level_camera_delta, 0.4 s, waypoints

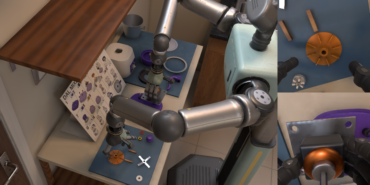R 135 1168 1080, 0 100 1, -42 1 -91, 51, tips 0 -35 145, 23 34 147, 0 34 147, -23 34 147. L -46 1213 754, 0 100 0, -69 0 -73, 75, tips 0 47 145, 23 -102 129, 0 -46 147, -23 -102 129. Base. Camera 1291, 3 74 67, 100 -5 0

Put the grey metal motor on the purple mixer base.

R486498490500500501485t500536486i500480495m500478495r500478495 L500500500500500500501t500500500i500500500m500499500r500500499 B500500500
